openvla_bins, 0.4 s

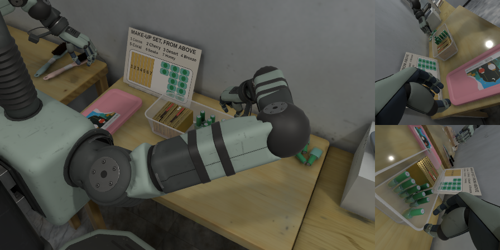R 132 -38 994, 12 56 82, -75 -48 44, 13, tips 13 22 105, 13 58 105, 6 36 62, -8 34 55. L -339 -205 1081, 2 70 71, -99 -8 10, 23, tips 12 -22 104, 18 -57 105, 4 -57 106, -11 -57 102. Base. Camera 795, -1 -70 -71

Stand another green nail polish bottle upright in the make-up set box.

171 137 121 121 190 205 40 128 128 128 128 128 128 128 128 128 128 128 128 128 128 128 128 128 128 73 128 128 128 128 128 128 128 128 128 128 128 128 128 128 128
